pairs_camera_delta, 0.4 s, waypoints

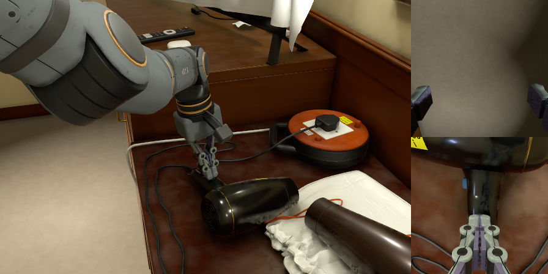R 8 65 800, 18 81 55, -84 42 -34, 0. L -776 59 660, 2 84 54, -97 15 -20, 106. Camera 1308, -1 -84 -54

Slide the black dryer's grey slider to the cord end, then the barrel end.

R: position x=+6 y=+11 z=-2 rotation rx=-0.5 ry=+0.0 rz=+0.4 grip=+1 | L: position x=+3 y=-1 z=+0 rotation rx=+0.0 ry=-0.1 rz=+0.2
